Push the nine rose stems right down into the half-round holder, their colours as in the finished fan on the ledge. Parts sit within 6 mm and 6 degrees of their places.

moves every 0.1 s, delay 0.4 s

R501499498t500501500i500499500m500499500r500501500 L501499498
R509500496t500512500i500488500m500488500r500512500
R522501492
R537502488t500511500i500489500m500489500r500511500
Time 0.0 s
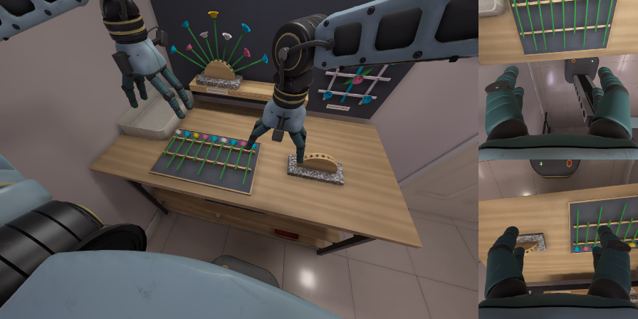C553 R524581320500600500405500532112t519434631i519566631m481566631r481434631e569502262 L452562339500600500595500468112t519566631i519434631m481434631r481566631e395527292 E519553

R551503484t500510499i500490499m500490499r500510499
R559503481t500511500i500489500m500489500r500510500
R563504479t500511500i500489500m500489500r500511500e547502475
R563504479t500512500i500489500m500489500r500511500e556512476
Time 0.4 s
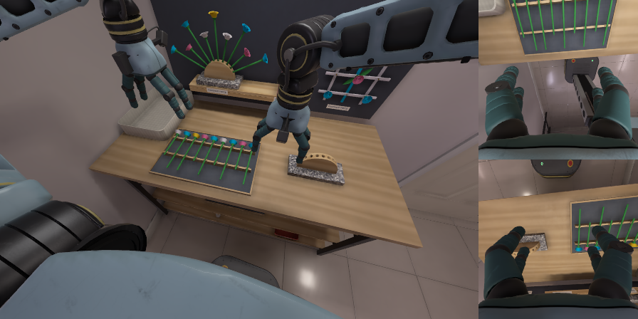C553 R527581319500600500405500532094t519445631i519556632m481556632r481444632e570502262 L452562338500600499595500468112t519566631i519434631m481434631r481566631e395527292 E519553

R564504479t500512500i500489500m500489500r500511500e560520475
R558504481t500512500i500489500m500489500r500511500e556525477
R550503484t500511500i500488500m500488500r500511500e547525479
R536502488t500505500i500490500m500490500r500511500e533520486
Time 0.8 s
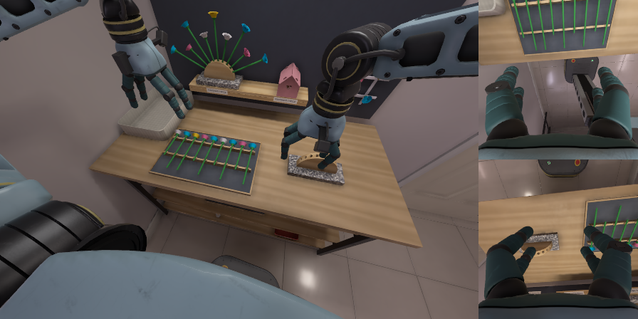C553 R544582315499600500405499532070t519458631i519544631m481544631r481456631e582501255 L452562338500600499595500468112t519566631i519434631m481434631r481566631e395527292 E519553

Rt500504500i500495500m500495500r500505500
Ri500498499m500498499r500502499
Rt500506499i500493498m500493498r500506498
R501500499t500501500i500498500m500498500r500502500
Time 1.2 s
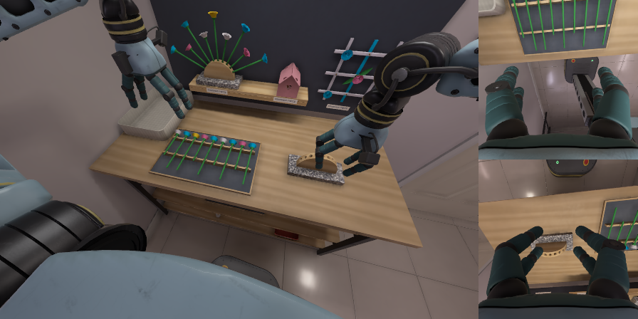C553 R561583309499600500405499532043t519472631i519531632m481531632r481468632e599507247 L452562339500600499595500468112t519566631i519434631m481434631r481566631e395527292 E519553

Rt500499500
hold
hold
hold
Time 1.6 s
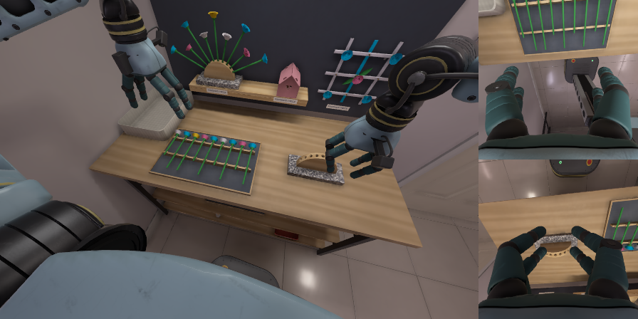C553 R564584308500600500405500532033t519476631i519525630m481525630r481474630e604510245 L452562339500600499595500468112t519566631i519434631m481434631r481566631e395527292 E519553

R501499498
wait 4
R500497498 L500497499
R500490498e500491500 L500490499e501490501
R500480498e500482500 L500480499e501481501
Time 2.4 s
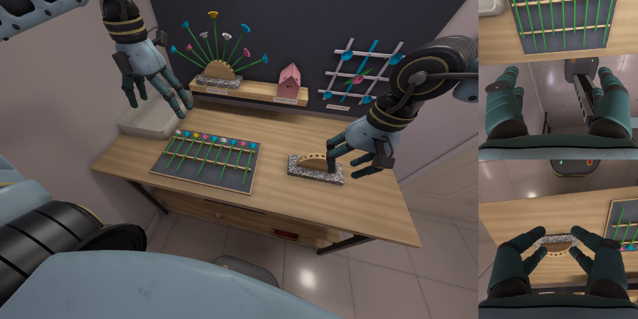C553 R565583308500600500405500532036t519474631i519526631m481526631r481474631e604510245 L452562339500600499595500468112t519566631i519434631m481434631r481566631e395527292 E519553

R500471499e500474500 L500471499e501472501
R500466499e500471500 L500466498e502468501
R501467499e500470500 L500466498e502468501
R501471499e500471501 L500470499e501470501
R501479499e500475502 L501478499e500475501
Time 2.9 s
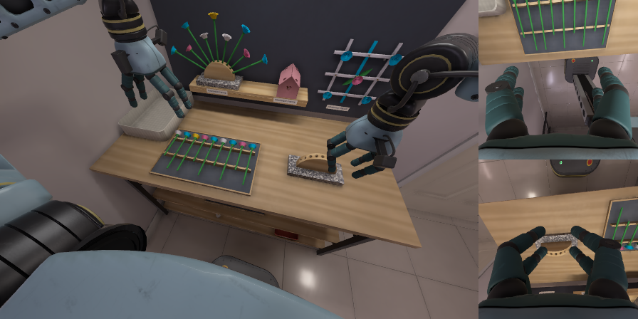C553 R565583308500600500405500532036t519474631i519526631m481526631r481474631e604510245 L452561339500600499595500468112t519566631i519434631m481434631r481566631e395527292 E519553

hold
hold
R500498498
L500499498
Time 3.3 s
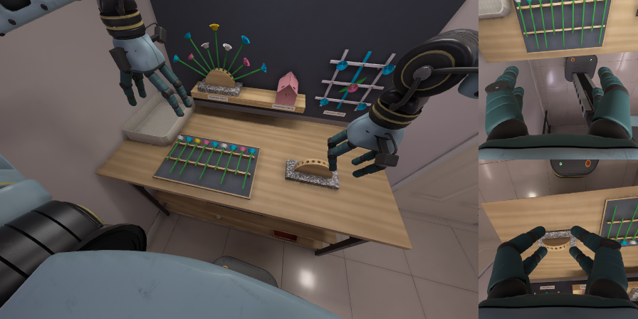C553 R565582308500600500405500532036t519474631i519526631m481526631r481474631e604510245 L452560339500600500595500468112t519566631i519434631m481434631r481566631e395526292 E519553

hold
L500499498
hold
hold
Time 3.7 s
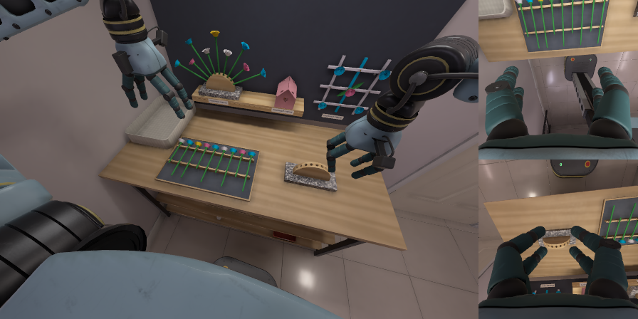C553 R565583308500600500405500532036t519474631i519526631m481526631r481474631e604510245 L452562339500600499595500468112t519566631i519434631m481434631r481566631e395527292 E519553

L502501500
L506504501500501500500
L510508502501503499500
L515513503501504499500e506502510
L521518504501506498500e507504513
L526524504500507497500e510505516
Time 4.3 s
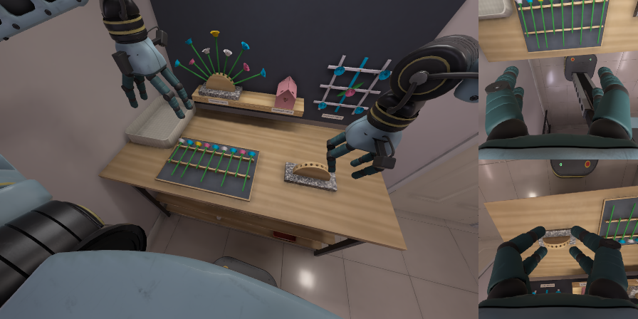C553 R565583308500600500405500532036t519474631i519526631m481526631r481474631e604510245 L452562339500600499595500468112t519566631i519434631m481434631r481566631e395527292 E519553

L532529504500509496500e511507518
L538534503500510495500e513510521
L543539501500512493500e515512523
L549544497499513491500e516517525
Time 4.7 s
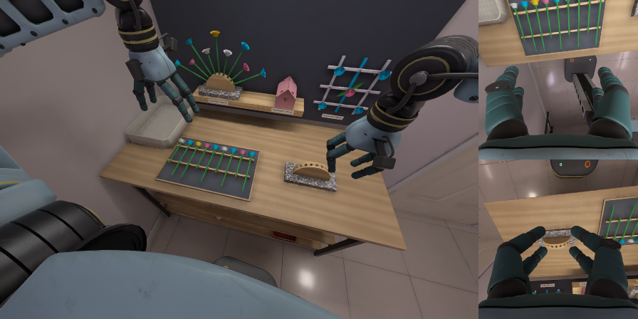C553 R565583308500600500405500532036t519474631i519526631m481526631r481474631e604510245 L457566340501600500593499464112t519566631i519434631m481434631r481566631e396527294 E519553

L554549492498515489500e518521527
L560553486497515486500e519527528
L564555479495516483500e520533528
L568555471494516480500e521540527
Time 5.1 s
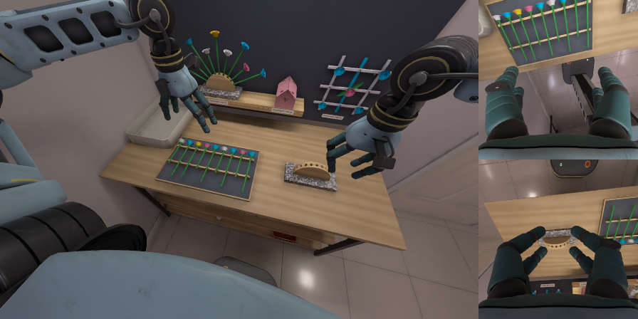C553 R565583308500600500405500532036t519474631i519526631m481526631r481474631e604510245 L468577342506600499589495455112t519566631i519434631m481434631r481566631e400529300 E519553

L571554462493516477500e519547524
L573551454491514474500e519554521
Re500500500 L574545446489512471500e518559516
L573538440487510468500e516564510
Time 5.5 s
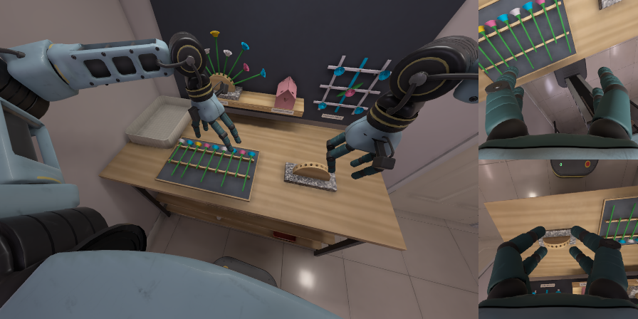C553 R565584308500600500405500532036t519474631i519526631m481526631r481474631e604510245 L486593338518598494579482442112t519566631i519434631m481434631r481566631e406536308 E519553

L571528437486507465500e515569503
L567518436484503463500e512572495
L563506438483499462500e509576486
L557496444482494461500e506575477
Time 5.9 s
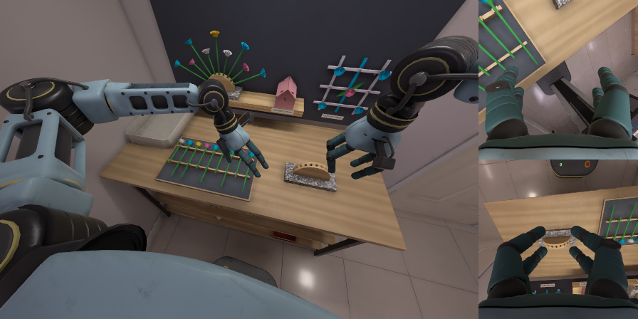C553 R565584308500600500405500532036t519474631i519526631m481526631r481474631e604510245 L509608325539590480562458434112t519566631i519434631m481434631r481566631e412550316 E519553

L549487453481489462500e504574468
L541481465480484462500e501571460
L532476477480480464500e498567452
L522476491480476466500e496562445
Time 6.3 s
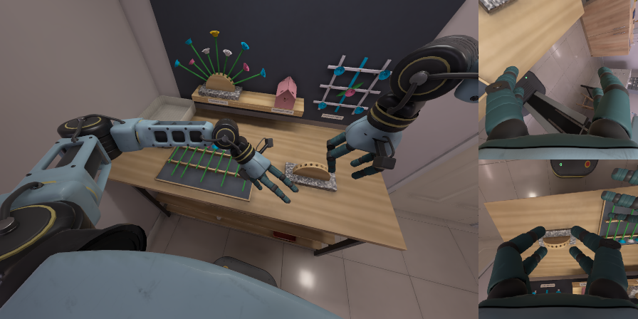C553 R565583308500600500405500532036t519474631i519526631m481526631r481474631e604510244 L530613306567566466539430441112t519566631i519434631m481434631r481566631e417571316 E519553

L512477503481472469500e494555438
L501482514482469473500e492548434
L491488523483467477500e491539431
L482495529484466481500e490531430
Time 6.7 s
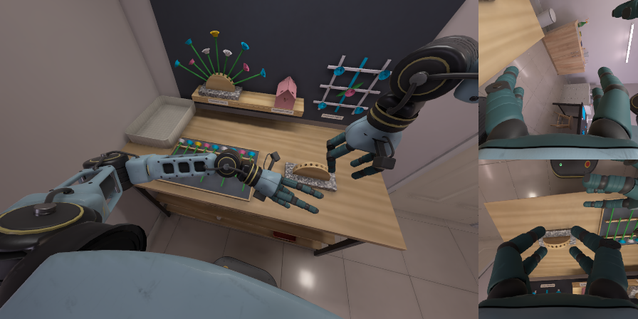C553 R565583308500600500405500532036t519474631i519526631m481526631r481474631e604510245 L543607295590529468515409461112t519566631i519434631m481434631r481566631e418592306 E519553

L473503533485465484500e490523430
L466509534486465488500e490516431
L461515533487465491500e490510434
L457519531489467495500e491504438
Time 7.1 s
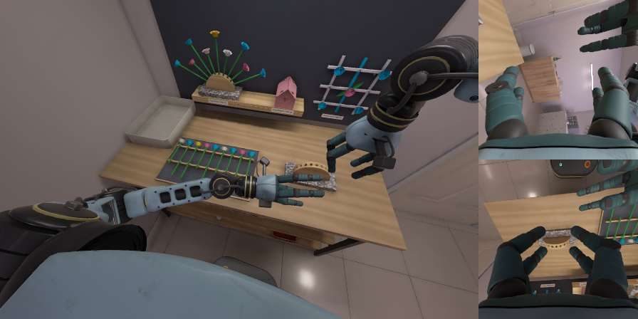C553 R565583308500600500405500532036t519474631i519526631m481526631r481474631e604510245 L544601300600498495497402481112t519566631i519434631m481434631r481566631e415607289 E519553

L455522526491469497500e492500443
L455523522492472499500e492496449
L457522517493475500500e494494455
L461520514494479501500e495493461
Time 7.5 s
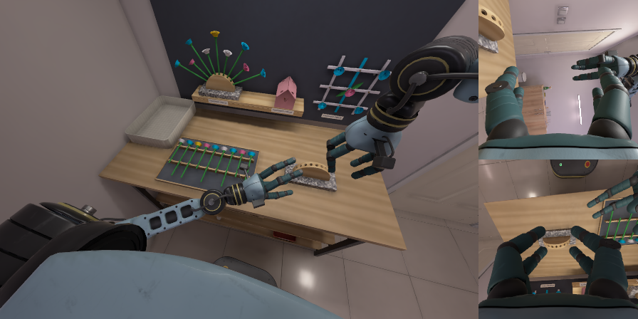C553 R565584308500600500405500532036t519474631i519526631m481526631r481474631e604510245 L535603311594488530489401493112t519566631i519434631m481434631r481566631e412613268 E519553

L465518510496482502500e496493467
L471515507497486502500
L478511504498489502500
L486507502
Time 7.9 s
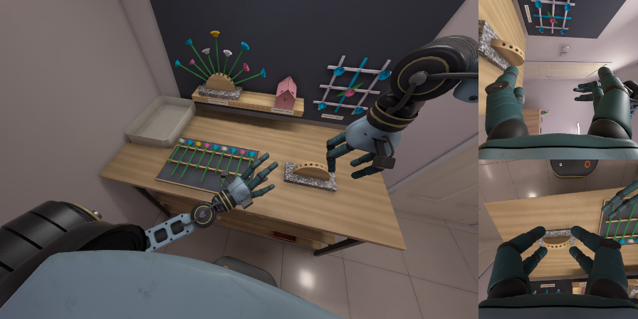C553 R565583308500600500405500532036t519474631i519526631m481526631r481474631e604510245 L522609318582490556489401499112t519566631i519434631m481434631r481566631e409612253 E519553

hold
hold
hold
hold
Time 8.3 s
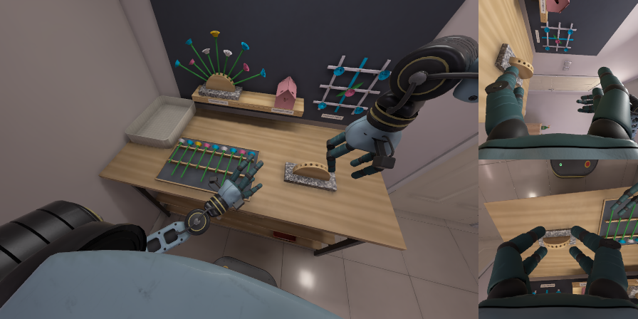C553 R565583308500600500405500532036t519474631i519526631m481526631r481474631e604510245 L513614321573494568491400501112t519566631i519434631m481434631r481566631e408610245 E519553

hold
hold
hold
L499499498
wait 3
L500499499
B500504504
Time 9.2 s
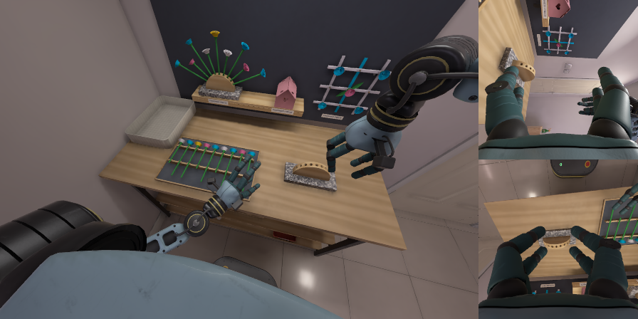C553 R565583308500600500405500532036t519474631i519526631m481526631r481474631e604510245 L512615321572494569492400501112t519566631i519434631m481434631r481566631e407610243 E519553

B500512512
B500524524
B500535536
B500546546
B499554555
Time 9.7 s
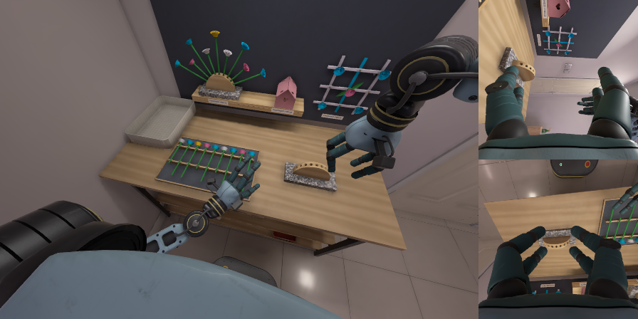C553 R565583308500600500405500532036t519474631i519526631m481526631r481474631e603510245 L511614321572494569492400501112t519566631i519434631m481434631r481566631e407610243 E519553

B499560561
B498564565
B498566566
B498565566
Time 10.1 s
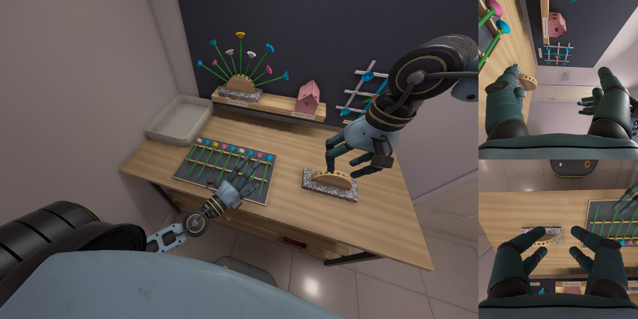C553 R564584309500600500405500532036t519474631i519526631m481526631r481474631e602510246 L511614321572495569492400501112t519566631i519434631m481434631r481566631e406609244 E519553

B498562564
B498558559
B499551552
B500542543
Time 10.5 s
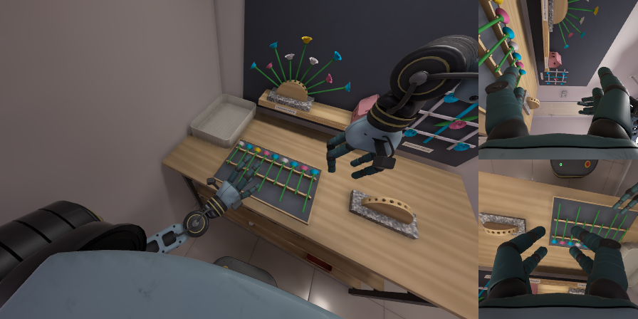C553 R565583308500600500405500532036t519474631i519526631m481526631r481474631e603510245 L511614321572494569492400501112t519566631i519434631m481434631r481566631e407609243 E519553

B500531532
B500520520
B500509509
hold
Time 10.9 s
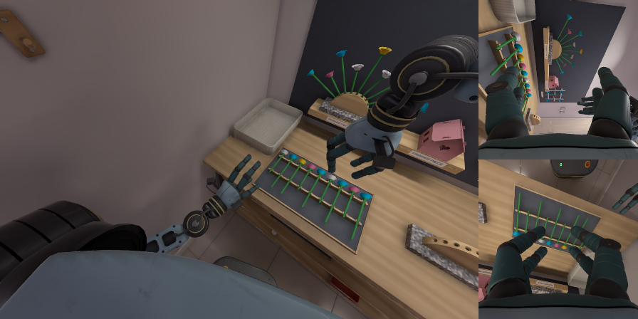C553 R565583308500600499405500532036t519474631i519526631m481526631r481474631e605510244 L512614321572494569491400501112t519566631i519434631m481434631r481566631e408609242 E519553

hold
hold
hold
hold
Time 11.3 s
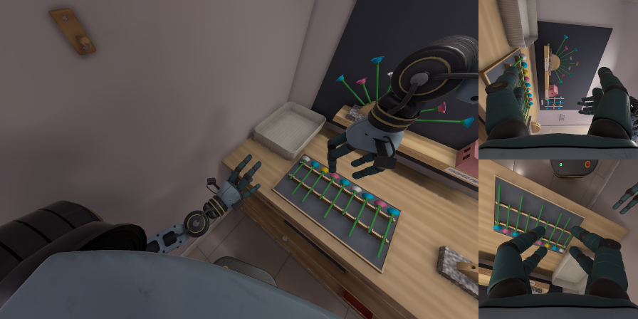C553 R565583308500600500405500532036t519474631i519526631m481526631r481474631e605510244 L512614321572494569491400501112t519566631i519434631m481434631r481566631e409610242 E519553

hold
hold
hold
E493499
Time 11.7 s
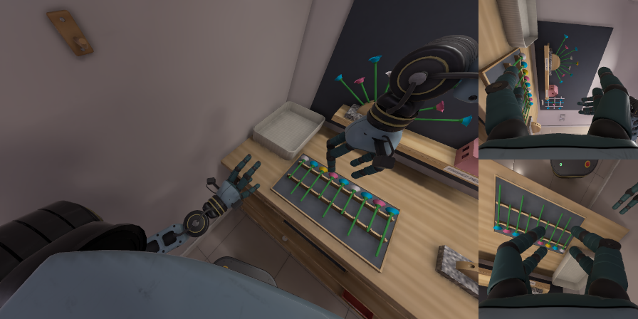C553 R565583308500600500405500532036t519474631i519526631m481526631r481474631e603510245 L512614321572494569492400501112t519566631i519434631m481434631r481566631e407610243 E519553

E472496
E440491
E405486
E375482
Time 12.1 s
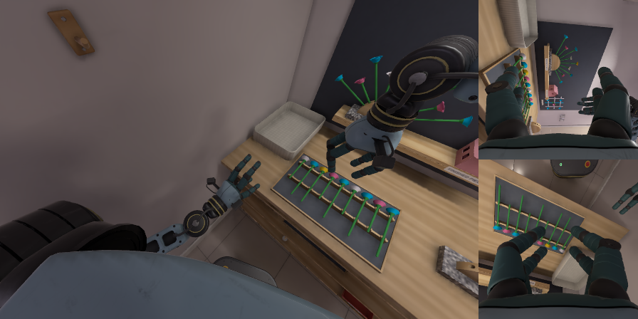C553 R565583308500600500405500532036t519474631i519526631m481526631r481474631e604510245 L512614321572494569492400501112t519566631i519434631m481434631r481566631e407610243 E519553

E355479
E348477
E353478
E371481
